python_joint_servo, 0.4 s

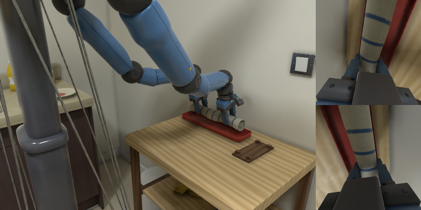R joints -17 38 48 -5 -68 -73, 688 -46 72, 31 1 -95, 95 3 31, 43. L joints -9 31 59 -3 -72 -78, 682 130 72, 31 1 -95, -95 -3 -31, 43. Torso joints 789. Base. Camera -226 -747 559, 54 77 -35, 81 -59 -2
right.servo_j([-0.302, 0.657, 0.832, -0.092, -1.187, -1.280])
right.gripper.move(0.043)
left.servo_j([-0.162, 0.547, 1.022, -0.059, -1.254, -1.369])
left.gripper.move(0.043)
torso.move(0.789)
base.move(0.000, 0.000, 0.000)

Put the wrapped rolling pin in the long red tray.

right.servo_j([-0.301, 0.677, 0.739, -0.094, -1.114, -1.275])
right.gripper.move(0.037)
left.servo_j([-0.162, 0.560, 0.946, -0.060, -1.192, -1.366])
left.gripper.move(0.038)
